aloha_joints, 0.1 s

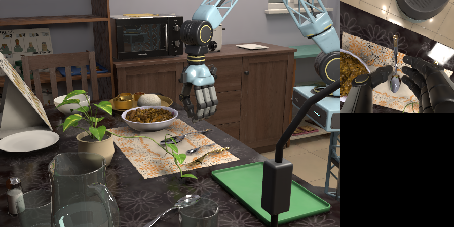R joints 14 27 40 111 -24 50 -89, 625 182 86, 0 -1 -100, -61 79 -1, 22, tips 0 -23 175, 30 22 178, 0 22 178, -30 23 178. Torso joints 322. Base. Camera 782 1501 500, -5 -95 -30, -100 6 -1
[0.241, 0.479, 0.702, 1.938, -0.416, 0.874, -1.546, 0.14, 0.000, -0.023, 0.175, 0.030, 0.022, 0.178, 0.000, 0.022, 0.178, -0.030, 0.023, 0.178, 0.322, 0.000, 0.000, 0.000]

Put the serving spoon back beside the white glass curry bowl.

[0.247, 0.490, 0.710, 1.920, -0.406, 0.885, -1.566, 0.10, 0.000, -0.021, 0.174, 0.030, 0.022, 0.178, 0.000, 0.020, 0.177, -0.030, 0.022, 0.178, 0.322, 0.000, 0.000, 0.000]
